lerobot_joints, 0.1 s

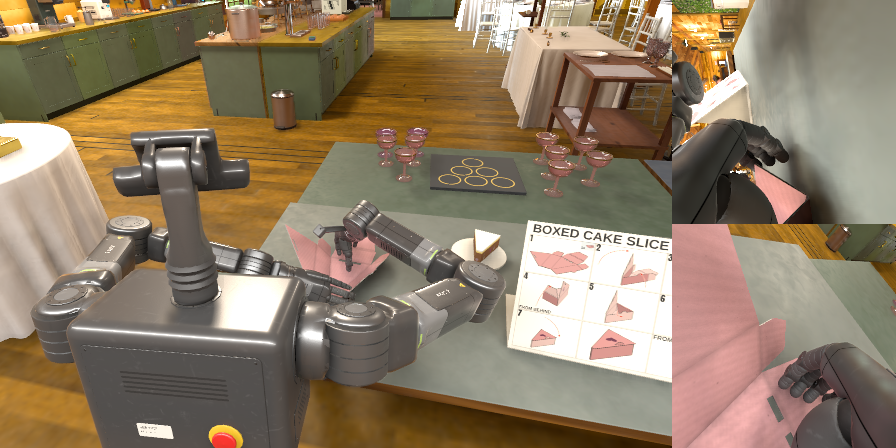R joints 77 45 -68 104 54 -67 36, 572 -152 796, 1 1 -100, 93 37 1, 61, tips 15 8 124, 21 84 125, 4 84 125, -12 85 122, -28 87 109. L joints 90 22 -101 117 38 -28 -20, 412 -139 797, 65 -43 -63, 55 83 -1, 77, tips 15 1 124, 21 -88 125, 4 -94 125, -13 -95 121, -26 -83 111. Torso joints 169. Base. Camera -343 -259 1508, 83 12 -54, 12 -99 -3
{"right_j1.pos": 77.4, "right_j2.pos": 44.8, "right_j3.pos": -68.0, "right_j4.pos": 104.3, "right_j5.pos": 54.3, "right_j6.pos": -67.5, "right_j7.pos": 36.0, "right_grip.pos": 64, "right_thumb_x.pos": 15.1, "right_thumb_y.pos": 8.3, "right_thumb_z.pos": 124.1, "right_index_x.pos": 20.8, "right_index_y.pos": 84.4, "right_index_z.pos": 125.2, "right_middle_x.pos": 3.8, "right_middle_y.pos": 84.3, "right_middle_z.pos": 125.3, "right_ring_x.pos": -12.2, "right_ring_y.pos": 85.4, "right_ring_z.pos": 121.8, "right_little_x.pos": -27.8, "right_little_y.pos": 87.2, "right_little_z.pos": 109.2, "left_j1.pos": 90.5, "left_j2.pos": 21.7, "left_j3.pos": -100.5, "left_j4.pos": 116.8, "left_j5.pos": 37.9, "left_j6.pos": -28.2, "left_j7.pos": -20.2, "left_grip.pos": 80, "left_thumb_x.pos": 15.4, "left_thumb_y.pos": 1.1, "left_thumb_z.pos": 124.3, "left_index_x.pos": 21.0, "left_index_y.pos": -87.5, "left_index_z.pos": 125.1, "left_middle_x.pos": 3.7, "left_middle_y.pos": -94.2, "left_middle_z.pos": 125.1, "left_ring_x.pos": -12.6, "left_ring_y.pos": -94.6, "left_ring_z.pos": 121.4, "left_little_x.pos": -26.3, "left_little_y.pos": -82.6, "left_little_z.pos": 110.9, "t1.pos": 169.4, "forward.pos": 0.0, "left.pos": 0.0, "turn_left.pos": 0.0}

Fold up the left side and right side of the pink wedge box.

{"right_j1.pos": 77.0, "right_j2.pos": 44.9, "right_j3.pos": -68.2, "right_j4.pos": 104.2, "right_j5.pos": 54.1, "right_j6.pos": -67.1, "right_j7.pos": 36.0, "right_grip.pos": 62, "right_thumb_x.pos": 15.1, "right_thumb_y.pos": 10.9, "right_thumb_z.pos": 124.2, "right_index_x.pos": 20.8, "right_index_y.pos": 83.9, "right_index_z.pos": 125.2, "right_middle_x.pos": 3.8, "right_middle_y.pos": 84.7, "right_middle_z.pos": 125.2, "right_ring_x.pos": -12.2, "right_ring_y.pos": 85.7, "right_ring_z.pos": 121.8, "right_little_x.pos": -27.9, "right_little_y.pos": 87.8, "right_little_z.pos": 109.0, "left_j1.pos": 88.9, "left_j2.pos": 21.4, "left_j3.pos": -98.8, "left_j4.pos": 117.0, "left_j5.pos": 35.9, "left_j6.pos": -31.4, "left_j7.pos": -18.2, "left_grip.pos": 76, "left_thumb_x.pos": 14.8, "left_thumb_y.pos": 0.7, "left_thumb_z.pos": 124.3, "left_index_x.pos": 21.0, "left_index_y.pos": -81.6, "left_index_z.pos": 125.1, "left_middle_x.pos": 3.7, "left_middle_y.pos": -89.2, "left_middle_z.pos": 125.1, "left_ring_x.pos": -12.6, "left_ring_y.pos": -89.4, "left_ring_z.pos": 121.4, "left_little_x.pos": -27.2, "left_little_y.pos": -85.7, "left_little_z.pos": 109.3, "t1.pos": 169.0, "forward.pos": 0.0, "left.pos": -0.1, "turn_left.pos": 0.0}
